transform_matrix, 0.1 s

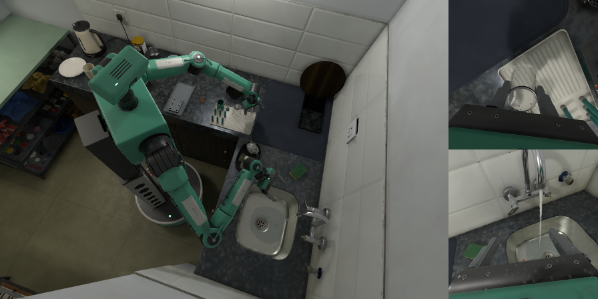R 511 -557 1087, 40 -72 -57, -88 -48 0, 100. L 724 3 926, 1 -1 -100, -100 0 -1, 52. Base. Camera 79 -659 2223, 24 35 -91, 86 -51 4
right matrix: 0.272 -0.876 0.397 0.511 -0.503 -0.482 -0.717 -0.557 0.820 -0.005 -0.572 1.087; gripper: 0.100
left matrix: -0.003 -1.000 0.010 0.724 -1.000 0.003 -0.009 0.003 0.009 -0.010 -1.000 0.926; gripper: 0.052
base: 0.000 0.000 0.000

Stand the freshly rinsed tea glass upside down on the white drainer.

right matrix: 0.272 -0.876 0.398 0.511 -0.503 -0.482 -0.718 -0.557 0.820 -0.005 -0.572 1.087
left matrix: -0.003 -1.000 0.010 0.724 -1.000 0.003 -0.009 0.003 0.009 -0.010 -1.000 0.921; gripper: 0.042
